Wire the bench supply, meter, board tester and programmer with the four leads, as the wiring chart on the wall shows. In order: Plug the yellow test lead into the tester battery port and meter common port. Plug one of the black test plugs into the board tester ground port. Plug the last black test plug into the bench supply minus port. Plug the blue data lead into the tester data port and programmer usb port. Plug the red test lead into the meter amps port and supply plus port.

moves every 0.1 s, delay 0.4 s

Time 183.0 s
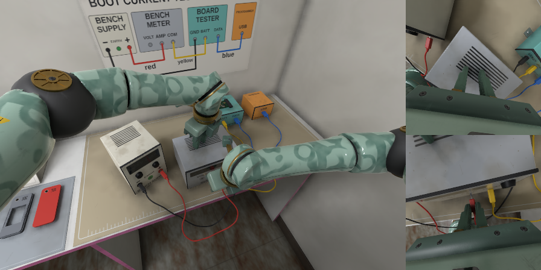C546 R512630324483591537592501538011e592566300 L496614350487598512565499576024e450540301 E495546

hold
R498501508 L501509498
R497500511 L501511496
R495500514 L502511494
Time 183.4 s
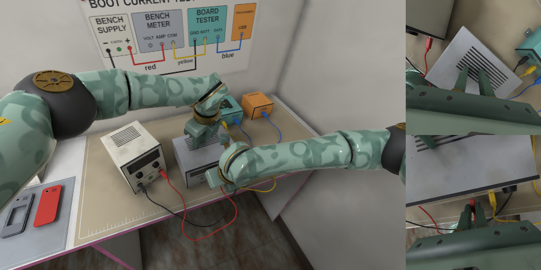C546 R511630326484591538592500538011e590565302 L496615351487598513565499576024e450540301 E495546

R495500515 L503512493
hold
R496500513 L502512496498500499500
L501512497
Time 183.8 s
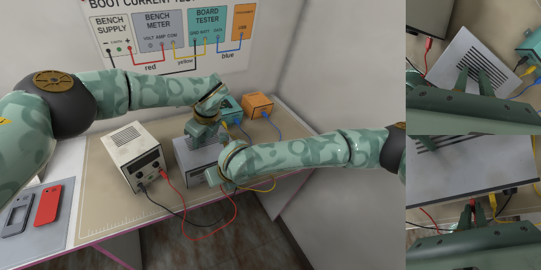C546 R510630327485592536592500538011e589565302 L496615350486598513565499576024e450540301 E495546

R496500512
R498500509 L500512500
R499500505 L498512502
R500500503 L498512503
R500499501 L497512504
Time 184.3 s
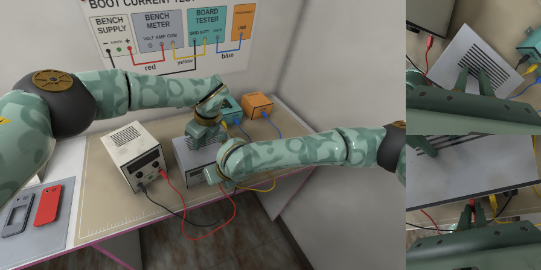C546 R510630328485592536592500538011e589565303 L497615350486598513565499576024e449540302 E495546

R500499501
hold
hold
R500499501500501500514
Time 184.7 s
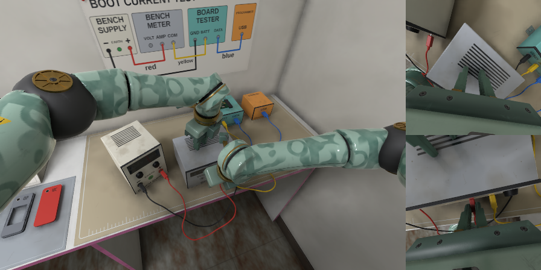C546 R510630327485591538592500538011e590565302 L497615350488599511565499576024e450540301 E495546

L497511504
hold
hold
R501500501 L497509503
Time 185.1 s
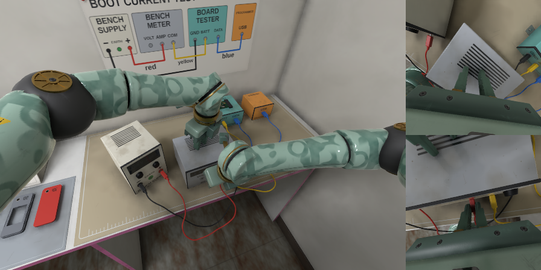C546 R510630327485591538593500538023e590565302 L497615350488599511565499576024e449540301 E495546

R503491496 L497499503
R503480491500499500500 L495486503
R496468488500497501500 L487471500500496501500
R486462488500495500500 L477463497500492501500
R472463495500493500500 L464469495500487501500e465478498
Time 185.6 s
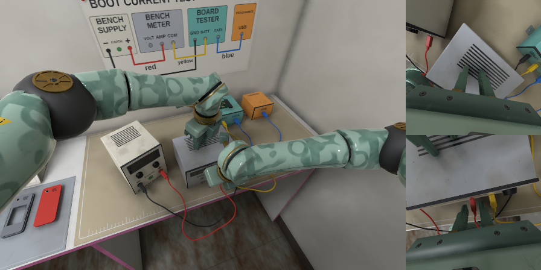C546 R510630327485591538593500537025e590565302 L497615350488599511565499576024e450540301 E495546

R462470503500491499503 L454478495500484500500
R455477507499490500500 L450482496500483500500
R452483506499489500500 L450482495500483500500
R452493506500488500500 L451485493499483501500
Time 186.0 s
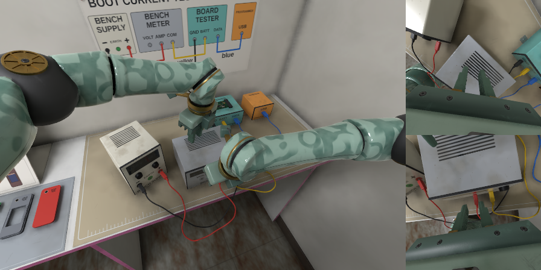C546 R509618322482591538591500541025e590559303 L491605350486598511561500580025e444533301 E495546

R454504506500488500500 L453489494499483501500
R462514504500491500500 L460500496500486500500
R471519503500493501503 L469511496500489500500
R482520502501495501500 L483517497499494501500
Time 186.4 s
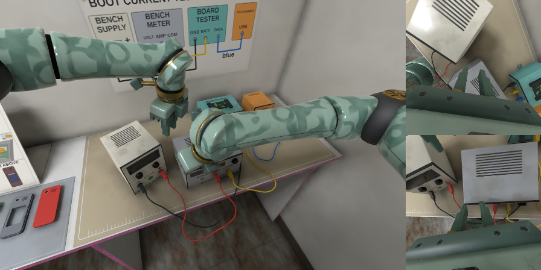C546 R491607324478591534584500554028e576553309 L472596347485599508540499592025e426526299 E495546

R490517501 L495517499
R496510500500499500500 L501513500
R499504500 L501509499
L500506499
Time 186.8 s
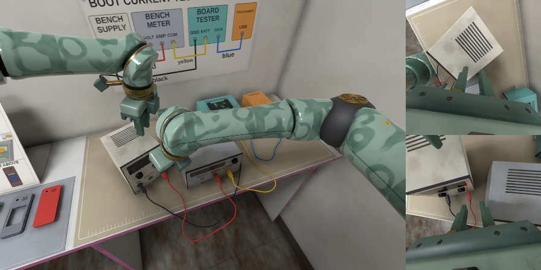C546 R474611326474592530576500565031e561557310 L455596346484599504520499598025e414524295 E495546

L500507499
L500508499500500500500
hold
hold
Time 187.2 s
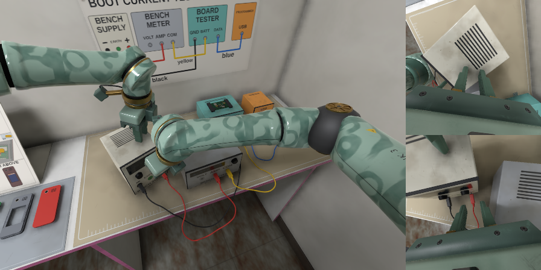C546 R471616326473592530574500567031e559560309 L453601345483598503518500598025e413528296 E495546

R498511502500500500496
R495523504500501500494
R493528505
R493526506
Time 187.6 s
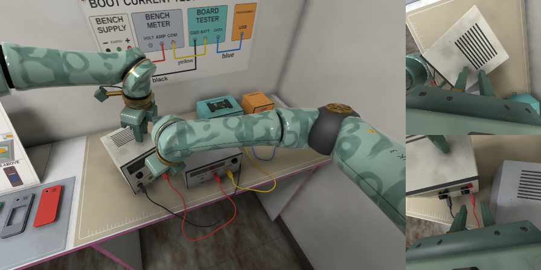C546 R471616326473591530574500567031e559561309 L453601346483598504518499598025e413528296 E495546

R495521505
R496515504
R498507503
R499502502
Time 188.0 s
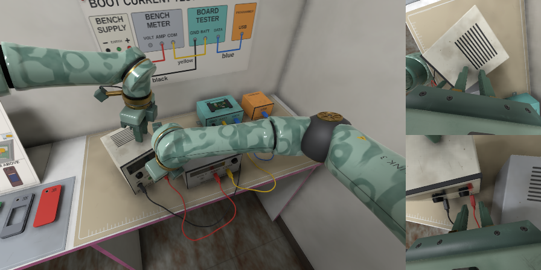C546 R470624328473592530575500566025e556565308 L453601346483598504518499598025e413528296 E495546

hold
hold
R500500500500500500475
hold
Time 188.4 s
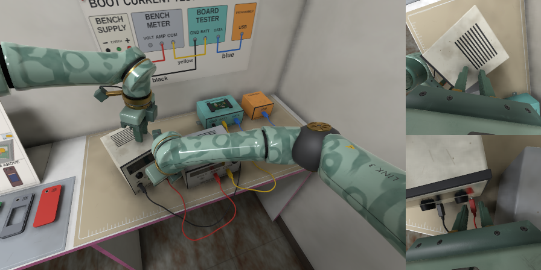C546 R468630330473592530575500566025e554569306 L453601346483598504518499598025e413528296 E495546

hold
hold
hold
hold
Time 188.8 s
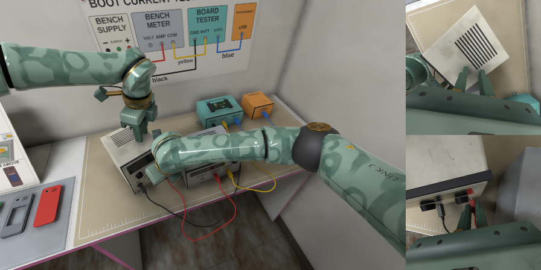C546 R468630330473591530575500566011e554569306 L453601346483598504518499598025e413528296 E495546

R497500505499501501500 L501510498
R493500509499502502500 L502512497
R491500511 L503512495
R492500511 L504512494
R492501511 L504512495
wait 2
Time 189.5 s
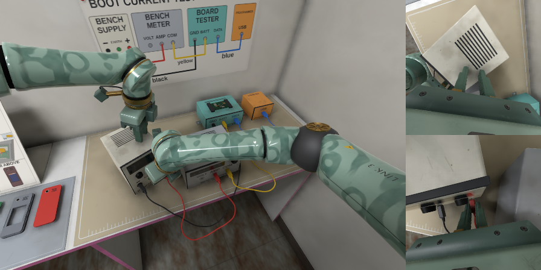C546 R467630331473592529576502566011e553569306 L453601346483598505518499598024e413528296 E495546

R493500510 L500512500
R496500507 L499512502
R498500504 L497512504
R499500502 L496512505
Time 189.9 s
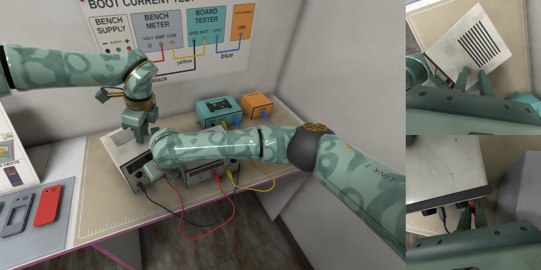C546 R466630332474592528576502566011e551569307 L454601345482598505518499598024e413528297 E495546

R500500501 L495512505
R500500501500500501500
hold
L495512503
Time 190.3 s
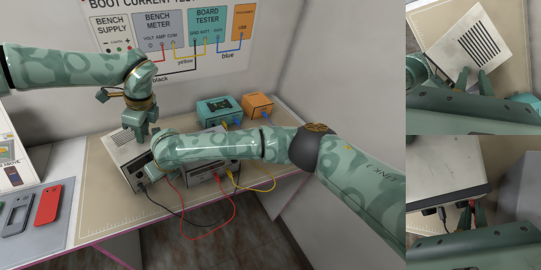C546 R466631331473592530576501565011e552570306 L454601345484599504518499598023e413528297 E495546

hold
R500500501500500500514
hold
hold
hold
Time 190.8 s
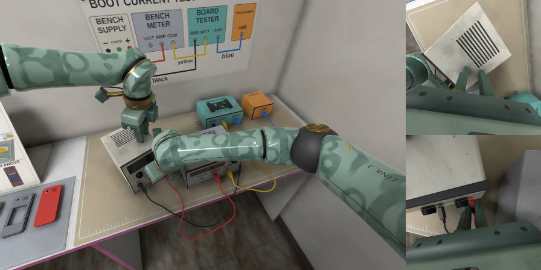C546 R467631331472591530576502565011e553570306 L454601345484599504519499598024e412528296 E495546

R500499501 L496510503
R504490497 L496501503
R508479493 L495489502499500501503
R514467490e516477508 L491475495
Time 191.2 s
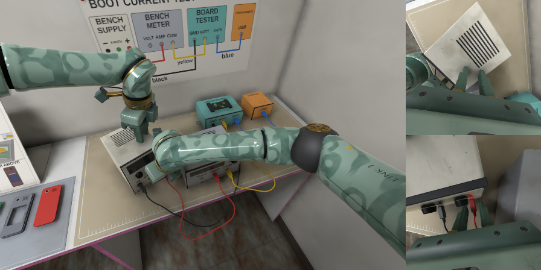C546 R467630331472591530576502565025e553570306 L454601346484599504518499598024e412528296 E495546

R519458487500500500503 L488466485500500501503
R527458489 L480472476
R534465493499501499506 L473483470500499500503
R541474495 L469489467
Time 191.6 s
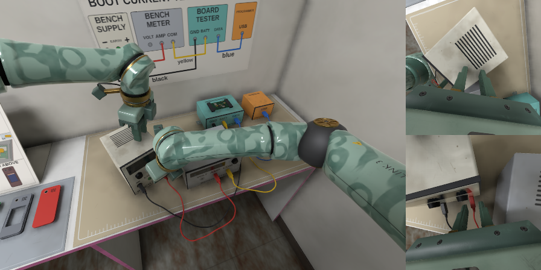C546 R470622327472591530576502565025e558564307 L452597344484599503519500598027e411524294 E495546

R547482493500500500504 L468489465500500500504
R550487492 L470489465
R549489492 L473489468499500501500
R543491494499500499500 L475491473
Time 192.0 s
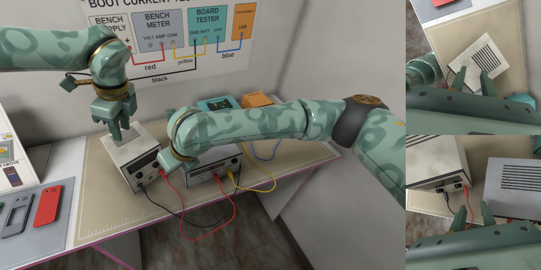C546 R482608324472591530576502565032e568556309 L444588335483599504518499598033e402519288 E495546

R537492495499500499504 L478493477499500500503
R529494496 L483495481
R521496496 L488496486
R511498498 L494498493
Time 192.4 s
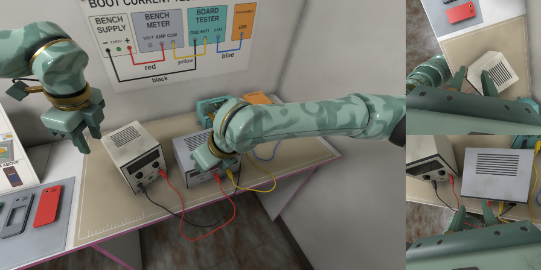C546 R502602321471591530576502565036e588552305 L431584321483598504518499598037e387515276 E495546

hold
hold
L500500499
hold
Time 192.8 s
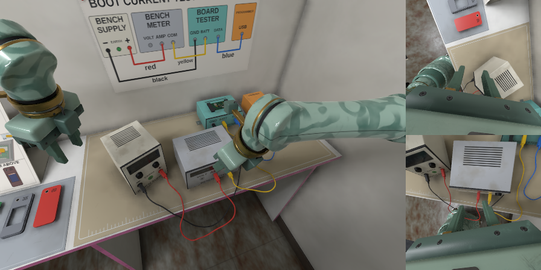C546 R513600319472591530576502565040e600549300 L425582314484599504518499598040e380515267 E495546

hold
R501500499
hold
R500500499
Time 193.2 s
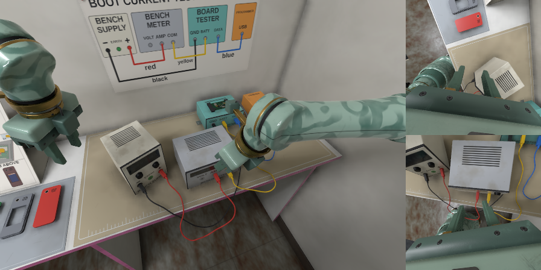C546 R513600319472591530576502565040e601549299 L425582314483599503518500598040e380515267 E495546

hold
hold
hold
hold
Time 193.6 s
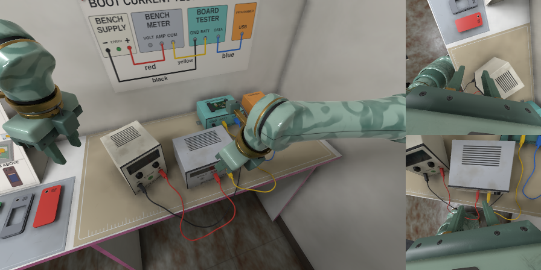C546 R513600319472591530576502565040e601549299 L425582314483599503518500598040e380515267 E495546

hold
hold
hold
hold
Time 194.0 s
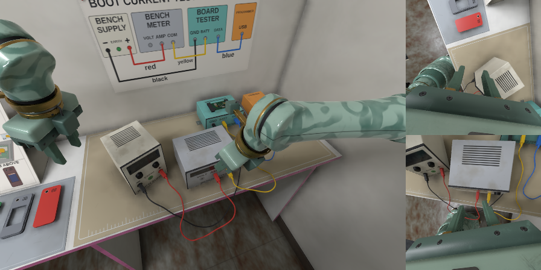C546 R513600319472591530576502565040e601549299 L425582314483599503518500598040e380515267 E495546

done
